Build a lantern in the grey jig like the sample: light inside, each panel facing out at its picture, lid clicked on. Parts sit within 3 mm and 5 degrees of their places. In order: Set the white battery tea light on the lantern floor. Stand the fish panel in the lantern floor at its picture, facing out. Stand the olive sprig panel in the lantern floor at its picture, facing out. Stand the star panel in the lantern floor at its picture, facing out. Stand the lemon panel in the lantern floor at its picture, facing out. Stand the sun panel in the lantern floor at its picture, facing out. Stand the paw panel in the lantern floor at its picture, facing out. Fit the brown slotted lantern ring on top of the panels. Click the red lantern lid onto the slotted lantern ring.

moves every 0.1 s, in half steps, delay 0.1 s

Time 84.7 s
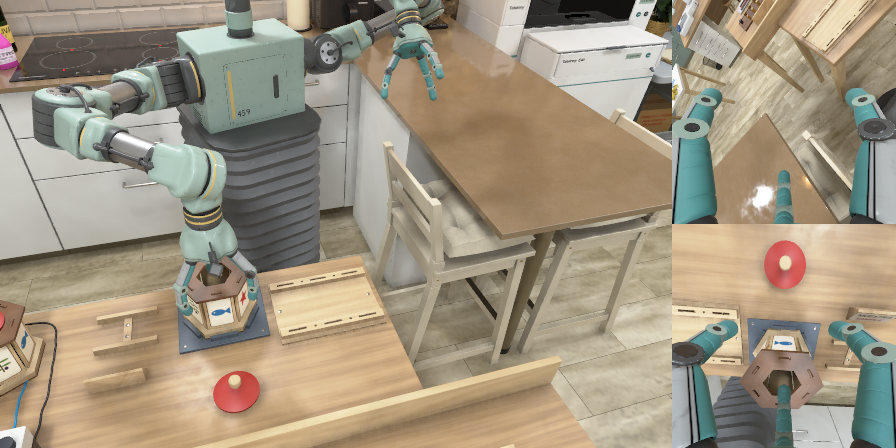C539 R451659400502600492402503517108t500436647i553531647m448530647e388595440 L552616528514571431402518498142t500582647i571459647m429459647e567596631

R531572396472508490500t500508500i490494500m510494500
R526596417473508489500t500509500i490494500m510494500
R515598444480508492500t500509500i490494500m505497500
R509582467487506495500t500508500i496498500m504497500
R503550486t500508500i496498500m503498500
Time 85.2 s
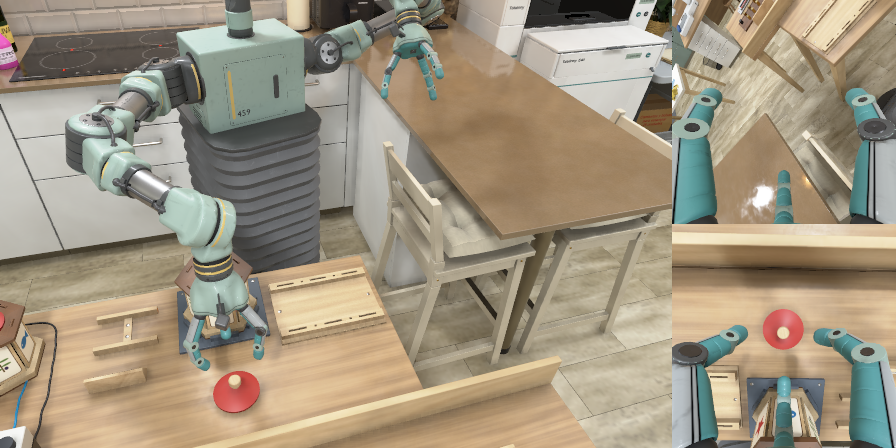C539 R458675378507596474403513522076t500449647i537521647m462522647e399609437 L552616528514571431402518498142t500582647i571459647m429459647e567597631

Rt500501500m502499500
R498506501497500499500t500508499i487493497m512494497
Rt500503500i499499500m501499500
Rt500505500
Rt500503500
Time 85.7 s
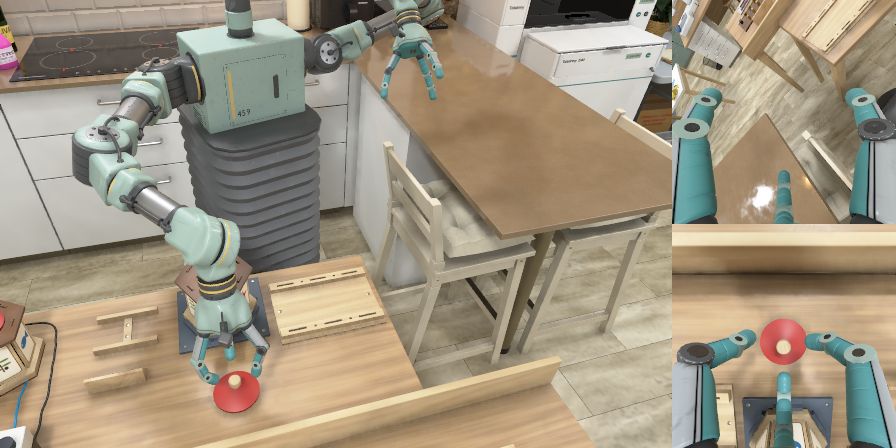C539 R458680377508596472404514522060t500457646i531518646m469518646e399611437 L551616529514571431402518498142t500582647i571459647m429459647e567597631

R497510502t500508500i492495500m508496500
R497530502t500512500i489494500m511494500
R499546503t500512500i489494500m511494500
R499554503t500512500i495497500m504498500
R499544503t500505500i496498500m505498500
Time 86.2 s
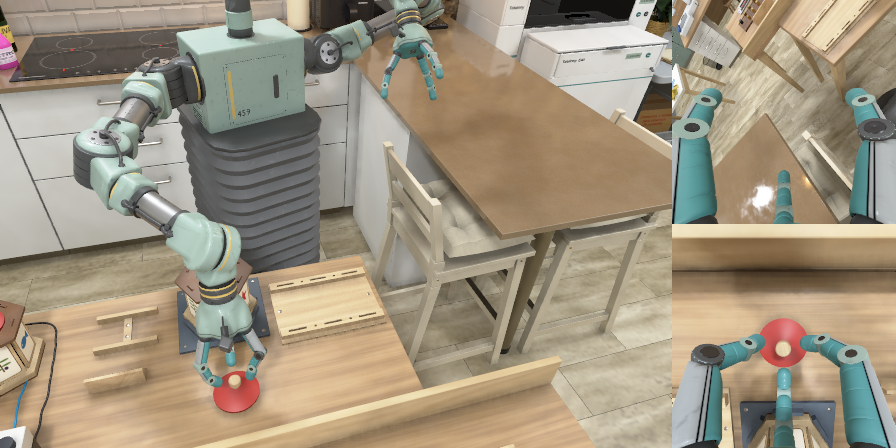C539 R458684377508596472404514523042t500469647i524514647m475514647e399613437 L552616529514571431402518498142t500582647i571459647m429459647e567597631

Rt500501500i498499500m501499500
Rt500504498i492495497m508495497
Rt500502500i499499500m502499500
Rt500505499i495497498m505497498
Rt500508497i491495496m509495496
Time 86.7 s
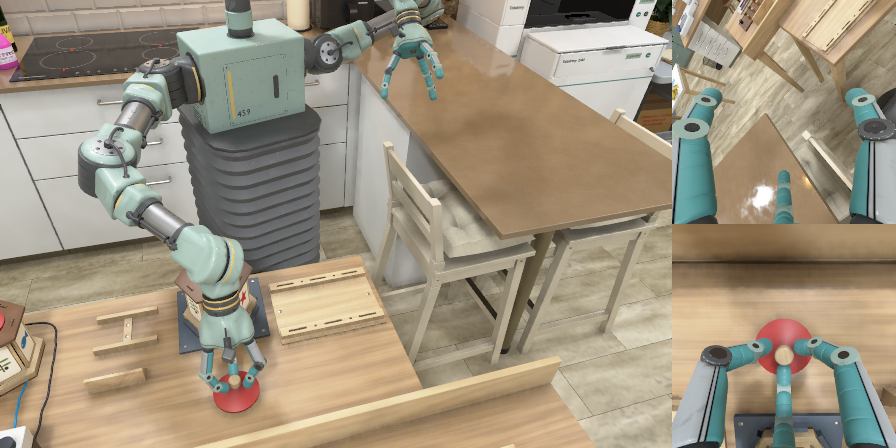C539 R458690377508596471404514523028t500477646i518510646m481511646e400617437 L552616529514571431402518498142t500582647i571459647m429459647e567597631

Rt500502501i498499501m502499501
Rt500501501i499500502m500500502
R498498501t500501499i498499499m502499499
Rt500515493i481489489m519489489
Rt500525486i471483477m529483478
